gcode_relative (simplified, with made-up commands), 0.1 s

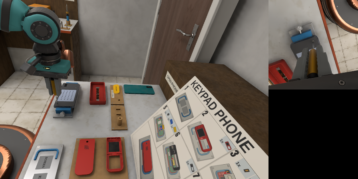R 393 127 96, -1 0 -100, -100 -4 1, 14. Camera 628 -303 450, 8 82 -57, 99 1 15

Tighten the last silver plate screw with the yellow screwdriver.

G91 G1 X0.0 Y0.0 Z0.0 A0.0 B0.0 C-11.7 S0.3
